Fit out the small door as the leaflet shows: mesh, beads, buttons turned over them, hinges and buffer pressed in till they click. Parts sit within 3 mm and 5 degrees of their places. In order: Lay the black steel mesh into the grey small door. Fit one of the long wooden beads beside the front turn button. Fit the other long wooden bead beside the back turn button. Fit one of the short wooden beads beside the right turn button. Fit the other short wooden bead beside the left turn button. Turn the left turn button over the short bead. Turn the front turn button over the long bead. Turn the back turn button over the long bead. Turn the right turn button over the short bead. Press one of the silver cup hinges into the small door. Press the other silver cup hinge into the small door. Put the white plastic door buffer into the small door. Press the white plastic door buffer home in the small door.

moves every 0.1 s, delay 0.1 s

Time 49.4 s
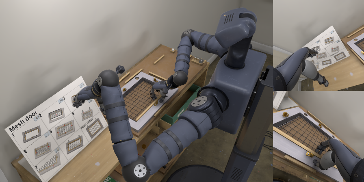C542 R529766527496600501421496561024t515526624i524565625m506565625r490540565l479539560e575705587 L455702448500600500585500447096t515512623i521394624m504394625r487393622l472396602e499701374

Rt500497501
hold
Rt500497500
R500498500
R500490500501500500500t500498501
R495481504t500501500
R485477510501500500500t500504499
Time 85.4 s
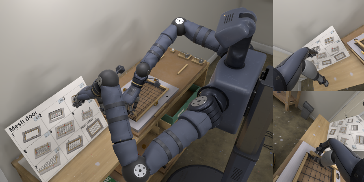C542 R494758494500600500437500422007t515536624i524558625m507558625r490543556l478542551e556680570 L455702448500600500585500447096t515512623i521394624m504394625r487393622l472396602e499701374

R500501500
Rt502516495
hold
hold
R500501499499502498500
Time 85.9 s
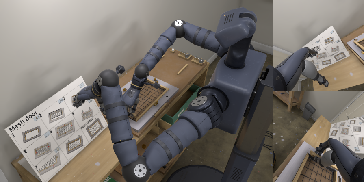C542 R494759494500600500439500421007t515536624i524558625m507559625r490543556l478542551e555682570 L455702448500600500585500447096t515512623i521394624m504394625r487393622l472396602e499701374

R501503498497504496500
R501504498497505496500
R501504499497505496500
R501506499
R500509500
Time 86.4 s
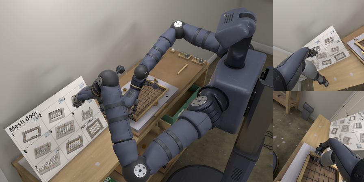C542 R494761493506600496434501425007t515536624i524558625m507559625r490543556l478542551e555684570 L455702448500600500585500447096t515512623i521394624m504394625r487393622l472396602e499701374

R498507501
R496504501
R494501501
R495501501t503516494i498491496
R497503501501500501500
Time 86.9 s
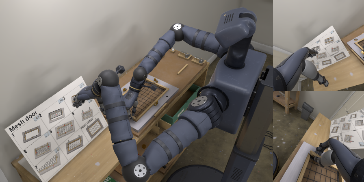C542 R493764493506600495434501425007t515536624i524558625m507558625r490543556l478542551e554687569 L455702448500600500585500447096t515512623i521394624m504394625r487393622l472396602e499701374

R498505501502500503500
R500506500503500504500
R500505499503500505500
R500503498502500503500
hold
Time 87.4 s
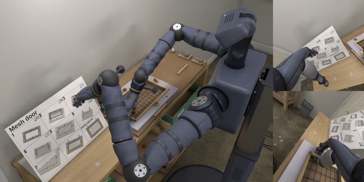C542 R492766493501600500434500425007t515535624i524557625m507558625r490543556l478542551e554685568 L455702448500600500585500447096t515512623i521394624m504394625r487393622l472396602e499701374

hold
Rt502513496i498495498m499495498
Rt501505499i499498500m500499500
Rt500499500i500501500m500501500
Rt500498500i501502500m500502500
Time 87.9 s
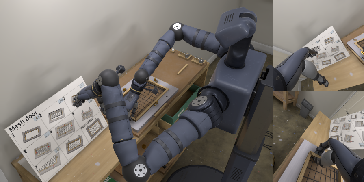C542 R492766493501600500434501425009t515533625i523557625m506558625r490543556l478542551e553685568 L455702448500600500585500447096t515512623i521394624m504394625r487393622l472396602e499701374

R499500498t500498500i501504500m500504500
Rt500497499i501505500m500505500
R500500500t501496499i500506500m500505500r500498504l500499503
Rr500499504
Rt501499500i499503501r500498507l501498506
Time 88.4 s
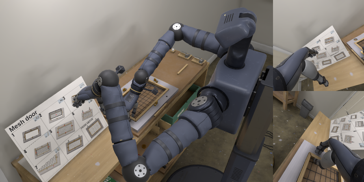C542 R492766493501600500434500425021t515528624i524563625m506564625r490542559l478541553e553685567 L455702448500600500585500447096t515512623i521394624m504394625r487393622l472396602e499701374

Rr500500504l501499503
Rm500501500r500500504
R500500499r500500502l500500502
R499500498i500501500r500500502
R498500497r500500502
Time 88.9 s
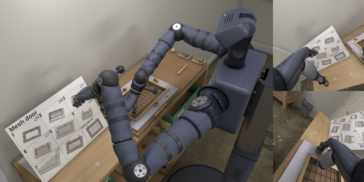C542 R492766493501600500434500425022t515528624i524564625m506565625r490541564l478539557e553685567 L455702448500600500585500447096t515512623i521394624m504394625r487393622l472396602e499701374

R498500497r500499501l500500502
Rt500501500r500499501
R500500500r500499501
Rt500503500l501500501
hold
Rt500503500
Rt500504499
R500499500t500502499i500502500m500502500
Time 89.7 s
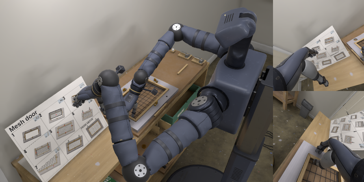C542 R491766492501600500434500425024t515527625i524566625m506565625r490540566l479539560e553686567 L455702448500600500585500447096t515512623i521394624m504394625r487393622l472396602e499701374

R500492500
R497484499t500501499
R486480499500498501500t500499500
R474483499500496501500t500498500
R465493498500495500500
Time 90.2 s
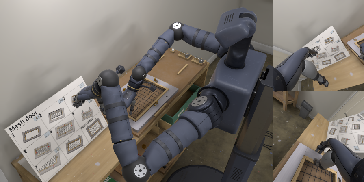C542 R485759492500600500436500423025t515528624i524567625m506567625r490540566l479539560e552685565 L455702448500600500585500447096t515512623i521394624m504394625r487393622l472396602e499701374

R464504498500495500500
R477512498500496500500
R492514500
R503510501
R509504503
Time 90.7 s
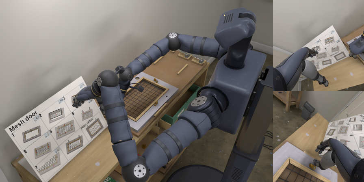C542 R475763491501600500440500420026t515527624i524567625m506567625r490540566l479539560e548694559 L455702447500600500585500447096t515512623i521394624m504394625r487393622l472396602e499701374

R510501505
R508500507t500499501
R506500509t500498501e505495509
R504500510
R501500510t499497501
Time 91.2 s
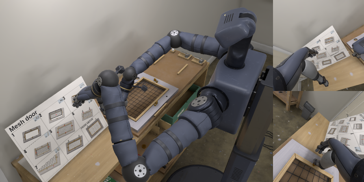C542 R479763494500600500440500420025t516528624i524567625m506567625r490540566l479539560e551693563 L455702448500600500585500447096t515512623i521394624m504394625r487393622l472396602e499701374

R498500509
R498500506t499497500
R499500502
hold
Rt498499500
R500499500
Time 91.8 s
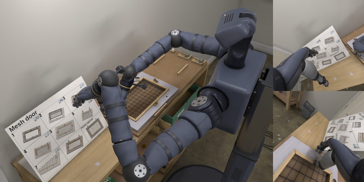C542 R479764497500600500440500420027t516525625i524567625m506567625r490540566l479539560e552694565 L455702448500600500585500447096t515512623i521394624m504394625r487393622l472396602e499701374

R502493499
R506486498
R518483503
R532486510t500501500e517477524
R542492515
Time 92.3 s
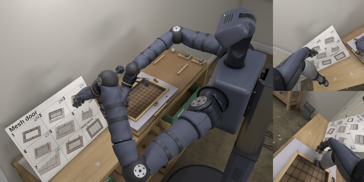C542 R486758498500600500440500420027t514525625i524567625m506567625r490540566l479539560e556687571 L455703447500600500585500447096t515512623i521394624m504394625r487393622l472396602e499701374

R547497517
R548500518
R548500518
R548500517e530488524
R547501517
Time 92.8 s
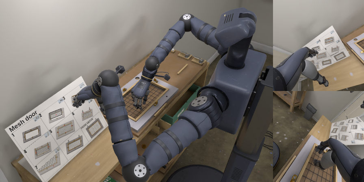C542 R509757507499600500440499420026t514526625i524567625m506567625r490540566l479539560e568681583 L455702448500600500585500447096t515512623i521394624m504394625r487393622l472396602e499701374

R542506515
R534512513
R519515508
R507516504
R500511505
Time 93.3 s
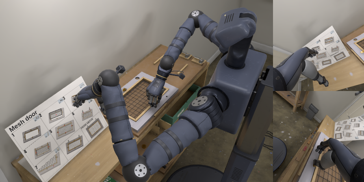C542 R526762513500600500440500420026t514526625i524567625m506567625r490540566l479539560e582681593 L455702448500600500585500447096t515512623i521394624m504394625r487393622l472396602e499701374

R498505507
R496500509
R494499509e500496499
R491500507e497495498
R489500504
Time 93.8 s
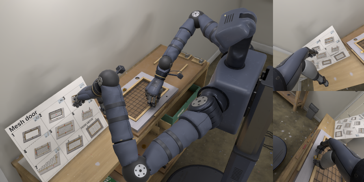C542 R524764517500600500440500420026t516526625i524567625m506567625r490540566l479539560e582681593 L455702448500600500585500447096t515512623i521394624m504394625r487393622l472396602e499701374

R489500500
R492500497
R495500498
Rt499501499
Rt499502499
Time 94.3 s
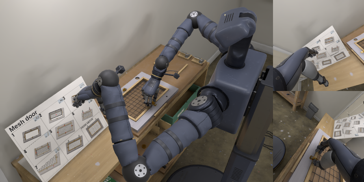C542 R520764517500600500440500420028t515525625i524567625m506567625r490540566l479539560e580681592 L455702448500600500585500447096t515512623i521394624m504394625r487393622l472396602e499701374

hold
R500498500
R502492502t500503499
R501485505
R487484512t500502500
R471487520t500500501
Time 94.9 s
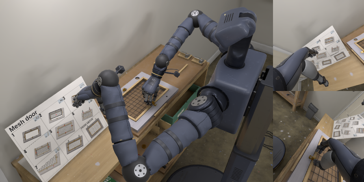C542 R520760518500600500440500420025t515527624i524567625m506567625r490540566l479539560e582679593 L455702448500600500585500447096t515512623i521394624m504394625r487393622l472396602e499700374

R460493525t500499501
R455498527
R454500527e484517491
R454500527e481514488
R454500527e479514485
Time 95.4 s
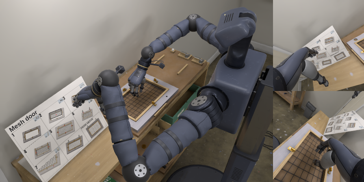C542 R500757531501600499440500420026t515527624i524567625m506567625r490540566l479539560e577686591 L455702448500600500585500447096t515512623i521394624m504394625r487393622l472396602e499701374

R455501527e476515482
R459505525e477515480
R466509520
R480514511
R493517503
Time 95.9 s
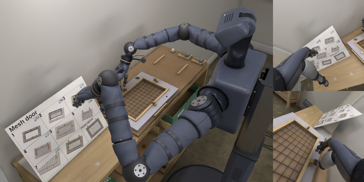C542 R477760545501600499440500420026t515527624i524567625m506567625r490540566l479539560e564696579 L455702448500600500585500447096t515512623i521394624m504394625r487393622l472396602e499700373

R500511497
R502504493
R505501492
R507500492
R509499493
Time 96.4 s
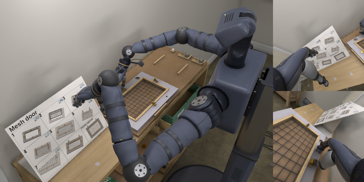C542 R477764543500600500440500420026t514526624i524567625m506567625r490540566l479539560e564697579 L455702448500600500585500447096t515512623i521394624m504394625r487393622l472396602e499700373

R510499496t502500500
R510500500
R509500503t502499500
R506500503
Rt502498500
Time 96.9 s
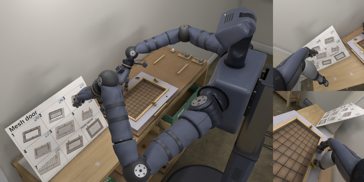C542 R481763541500600500440500420025t515528624i524567625m506567625r490540566l479539560e567696583 L455702448500600500585500447096t515512623i521394624m504394625r487393622l472396602e499700373

Rt502496501
hold
R500500500t501495501
R499493499t501495501
R501485498t501495501e501487502
R514483506t500496501
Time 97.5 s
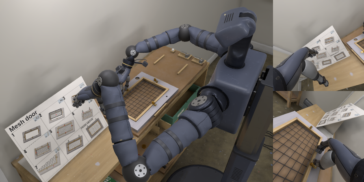C542 R482761541500600500440500420028t516525625i524567625m506567625r490540566l479539560e567694583 L455702448500600500585500447096t515512623i521394624m504394625r487393622l472396602e499701374

R530487517t499500500
R541493525t499502500
R546497527e543493527
R547500528e545493524
R546500527
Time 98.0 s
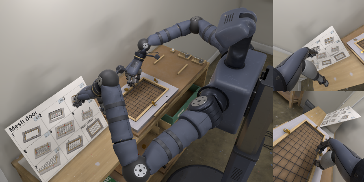C542 R503757553499600500440500420027t516526625i524567625m506567625r490540566l479539560e588689596 L455702448500600500585500447096t515512623i521394624m504394625r487393622l472396602e499701374

R546500526
R546501526
R541505525
R534510521e535502506
R520514513e517503502
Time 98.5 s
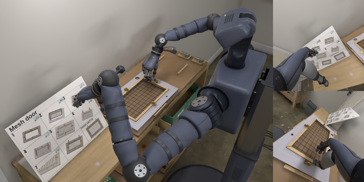C542 R524758565499600500440500420027t516526625i524567625m506567625r490540566l479539560e608690602 L455702448500600500585500447096t515512623i521394624m504394625r487393622l472396602e499701374

R506516505e503505500 Le500500500
R496512499
R491505497
R490500496
R492500494t499501499
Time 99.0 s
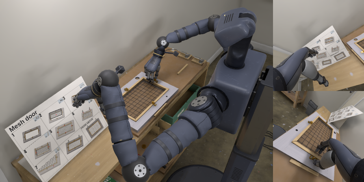C542 R524764567500600500440500420028t516525625i524567625m506567625r490540566l479539560e610692603 L455702448500600500585500447096t515512623i521394624m504394625r487393622l472396602e499701374

R494499491
R496499490t499502499
R499500490t500503499
R502500491
R503499494
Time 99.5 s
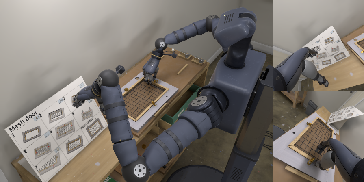C542 R523764562500600500440500420027t514526624i524567625m506567625r490540566l479539560e608692602 L455702448500600500585500447096t515512623i521394624m504394625r487393622l472396602e499701374

Rt502502500
hold
hold
R498494502
R496487503t502501500
R497484502
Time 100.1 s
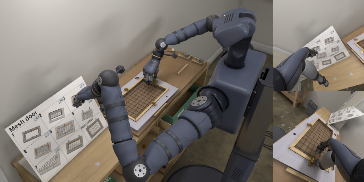C542 R523763562500600500440500420025t515527624i524567625m506567625r490540566l479539560e608691602 L455702448500600500585500447096t515512623i521394624m504394625r487393622l472396602e499701374

R499486501t500499500
R500491501
Re499496500
hold
hold
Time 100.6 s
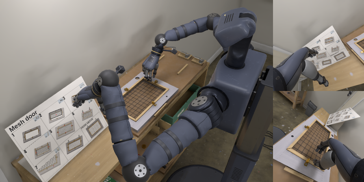C542 R522757562500600500440500420026t515527624i524567625m506567625r490540566l479539560e608689602 L455702448500600500585500447096t515512623i521394624m504394625r487393622l472396602e499701374

hold
R507499505
R515499511
R525499518
R533500523
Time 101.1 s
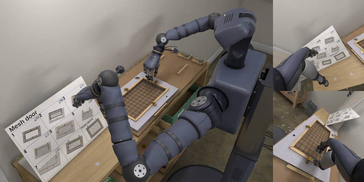C542 R525757565500600500440500420026t515527624i524567625m506567625r490540566l479539560e611689603 L455702448500600500585500447096t515512623i521394624m504394625r487393622l472396602e499701374

R539500528e542498502
R541500529
R541500530
R541500530
R541500530500501500500
